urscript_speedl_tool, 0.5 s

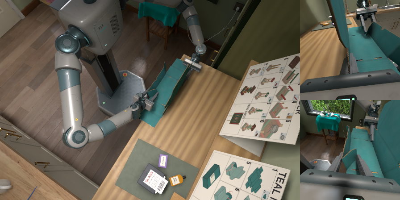R 8 1117 493, 44 53 72, 85 0 -52, 54. L 216 1132 565, -47 46 -75, -85 -1 52, 3. Base. Camera 2053, -1 93 36, 100 1 0

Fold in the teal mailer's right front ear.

speedl(in_tool([0.000, -0.001, 0.000, 0.01, 0.00, 0.00]), a=5) # right
rq_move(188) # right
speedl(in_tool([0.000, 0.000, 0.000, 0.00, 0.00, 0.00]), a=5) # left
rq_move(255) # left
set_base([0.000, 0.000, 0.000])
